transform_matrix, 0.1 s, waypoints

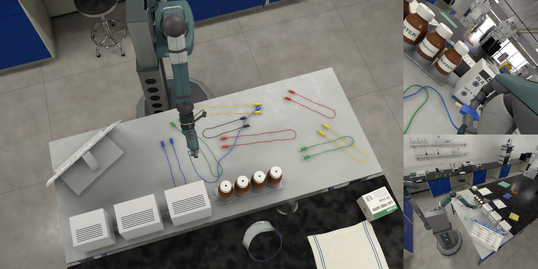R 106 -617 118, -2 -23 -97, 9 -97 23, 1, tips 19 35 106, 18 57 107, 7 45 63. Base. Camera 134 -1345 1943, 1 41 -91, 100 -8 -3
matrix: 0.996 0.091 -0.018 0.106 0.085 -0.969 -0.231 -0.617 -0.039 0.228 -0.973 0.118; gripper: 0.001; thumb: 0.019 0.035 0.106; index: 0.018 0.057 0.107; middle: 0.007 0.045 0.063
base: 0.000 0.000 0.000

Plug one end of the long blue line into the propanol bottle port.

matrix: 0.961 -0.234 0.147 0.064 -0.212 -0.966 -0.149 -0.579 0.177 0.112 -0.978 0.076; gripper: 0.000; thumb: 0.020 0.043 0.102; index: 0.021 0.048 0.102; middle: 0.007 0.045 0.062
